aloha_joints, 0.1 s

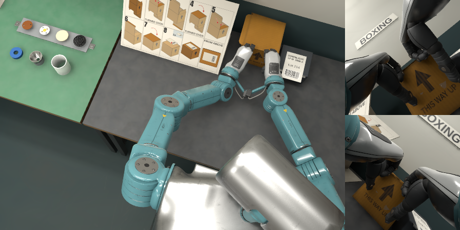R joints 42 -1 -47 55 -56 -25 86, 667 5 923, 68 16 -71, 69 16 70, 32, tips 15 -17 121, 19 31 88, 8 30 84. L joints 56 10 -90 45 106 49 -35, 682 70 932, 87 -18 -47, -46 10 -88, 20, tips 11 11 123, 21 -27 85, 11 -20 74. Torso joints 370. Base. Camera -48 136 2102, 30 10 -95, 32 -95 0
[0.974, 0.174, -1.570, 0.784, 1.857, 0.858, -0.612, 0.21, 0.011, 0.011, 0.123, 0.021, -0.027, 0.085, 0.011, -0.020, 0.074, 0.733, -0.014, -0.823, 0.962, -0.983, -0.431, 1.493, 0.34, 0.015, -0.017, 0.121, 0.019, 0.031, 0.088, 0.008, 0.030, 0.084, 0.370, 0.000, 0.000, 0.000]

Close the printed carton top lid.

[0.989, 0.106, -1.599, 0.621, 1.813, 0.819, -0.486, 0.17, 0.011, 0.007, 0.124, 0.021, -0.027, 0.086, 0.011, -0.020, 0.074, 0.731, -0.010, -0.822, 0.962, -0.977, -0.436, 1.488, 0.37, 0.016, -0.017, 0.121, 0.019, 0.030, 0.088, 0.005, 0.036, 0.090, 0.369, 0.000, 0.000, 0.000]
